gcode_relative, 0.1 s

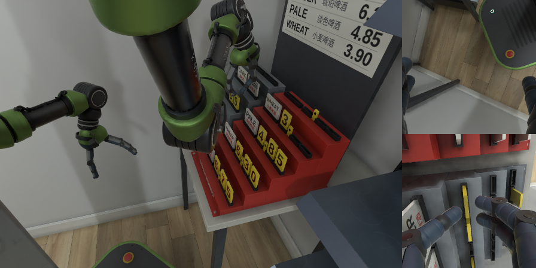R 577 -112 185, -6 5 -100, -75 65 8, 16, tips 0 -17 145, 12 16 147, -12 16 147. L 241 165 -28, 14 -44 -89, -83 43 -35, 126, tips 0 75 145, 12 -74 147, -12 -74 147. Base. Camera -70 -391 549, 65 43 -62, 55 -83 1

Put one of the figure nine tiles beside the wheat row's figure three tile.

T1 G91 G1 X0.1 Y-0.1 Z-8.0
